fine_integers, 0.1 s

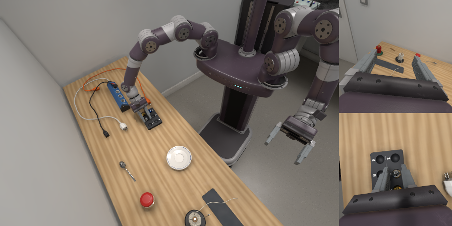R 499 -299 835, 13 52 -84, 97 -25 0, 34. L 401 360 1096, 99 -6 -16, -5 -100 5, 94. Base. Camera 803 296 1719, -38 -46 -80, -65 75 -12
49883,-29851,83460,-21481,-16694,-6262,3359,40135,36034,109580,23342,-119,19910,9400,0,0,0

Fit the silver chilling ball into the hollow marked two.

49856,-29948,84457,-21486,-16694,-6267,3859,40131,36018,109586,23331,-117,19921,9400,2,2,0
